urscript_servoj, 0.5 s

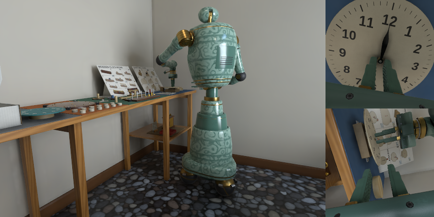R joints -13 12 -15 102 113 -36 -1, 394 -69 875, 68 74 -6, 5 4 100, 30. L joints 64 19 -75 77 94 -105 -58, 503 100 868, -1 0 -100, 56 -83 0, 13. Torso joints 377. Base. Camera -1364 1101 983, 89 -42 -17, -43 -90 -2
servoj([-0.2266, 0.2117, -0.2546, 1.7875, 1.9790, -0.6259, -0.0179]) # right
rq_move(184) # right
servoj([1.1198, 0.3384, -1.3103, 1.3432, 1.6459, -1.8377, -1.0180]) # left
rq_move(224) # left
set_torso([0.377])
set_base([0.000, 0.000, 0.0000])

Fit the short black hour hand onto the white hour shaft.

servoj([1.1325, 0.3443, -1.3067, 1.3488, 1.6640, -1.8526, -1.0132]) # left
set_base([0.000, 0.000, 0.0001])
